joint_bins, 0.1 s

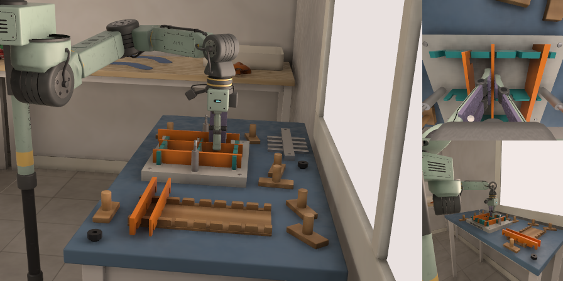R joints -77 101 84 118 -103 -90 -42, 632 123 60, 0 0 -100, 0 -100 0, 4. Torso joints 603. Base. Camera 728 -1208 468, -8 95 -29, 99 9 4

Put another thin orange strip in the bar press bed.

128 128 128 128 128 128 127 32 128 128 128 128
